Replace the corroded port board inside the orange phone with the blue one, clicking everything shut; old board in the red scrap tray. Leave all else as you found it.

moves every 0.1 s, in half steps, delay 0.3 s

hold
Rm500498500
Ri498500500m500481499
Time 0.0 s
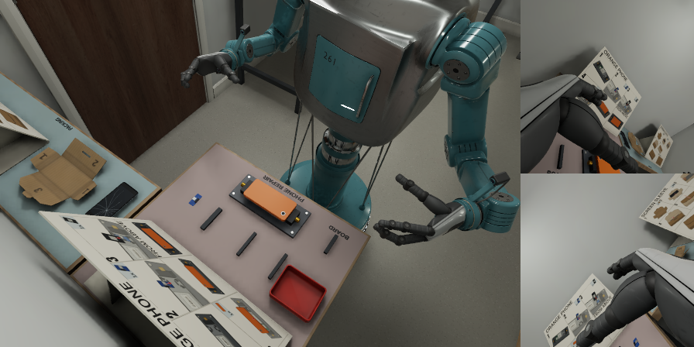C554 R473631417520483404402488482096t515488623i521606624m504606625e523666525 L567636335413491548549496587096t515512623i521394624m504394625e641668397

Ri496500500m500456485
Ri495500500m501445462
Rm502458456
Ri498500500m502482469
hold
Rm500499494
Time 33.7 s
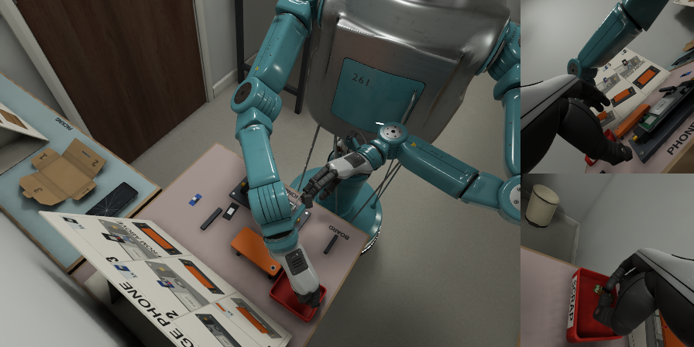C554 R524675304505599491545490411004t518535605i518562608m506545564e500632399 L535663355445573460559568543072t515497624i521410625m504410626e629633335

R499514498
R500530497500498500500
R502534499
R500530500
R500518500
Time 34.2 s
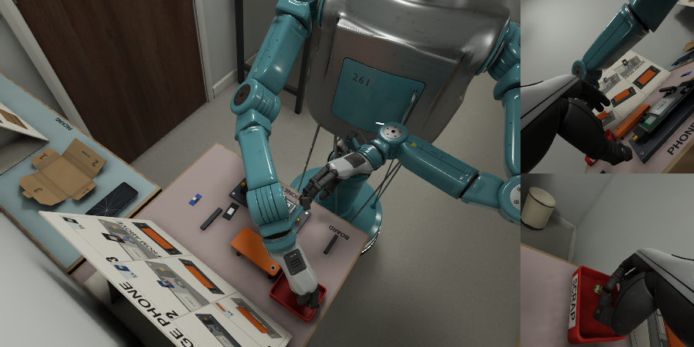C554 R524677303506599488545486412004t518535605i518562608m506545564e500635401 L535663355445573460559568543072t515497624i521410625m504410626e629633335

hold
hold
hold
Rt500502499i500498499
Rt499500500i500499500
Rt500499500i500501500
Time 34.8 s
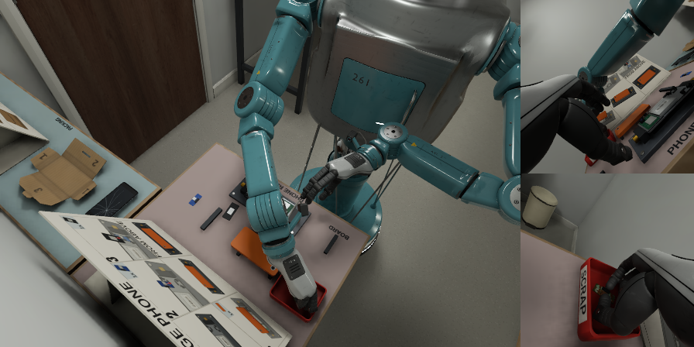C554 R524682303506599488546486412004t518535605i518562608m506545564e502636400 L535663355445573460559568543072t515497624i521410625m504410626e629633335

Rt500498500i500502500
Rt500497500i499503500
Rt500496501i500502500m500499504
Rm500500506
Rm500500506
R500496500m500500506
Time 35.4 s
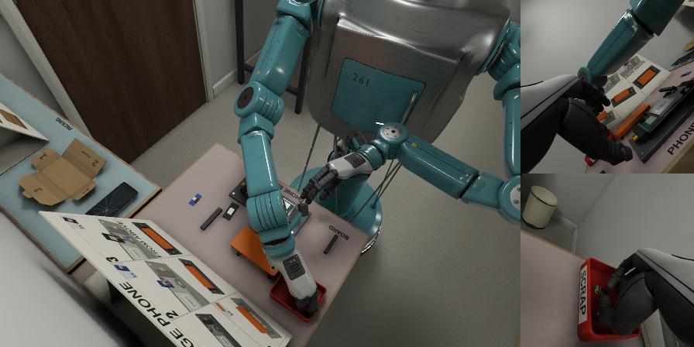C554 R524682303506599488546486412006t518533605i518563608m506545564e502636400 L535663355445573460559568543072t515497624i521410625m504410626e629633335

R500488500t500499500m500499505
R499480498
R497476500
R500476500504500502500i500500499
R502482499510500505500
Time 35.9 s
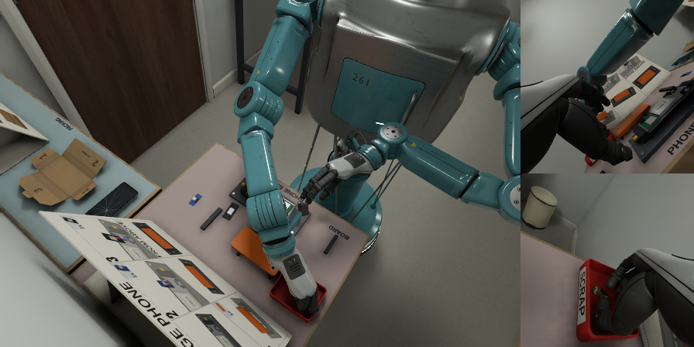C554 R524681303506599488545486412009t518530606i518564608m506544573e501636400 L535663355445573460559568543072t515497624i521410625m504410626e629633335

R495484504512500508500
R483484517511500512500
R461482537499500517500e448506532
R441482557483500517500e416530571
R429484570472500517500e407540597
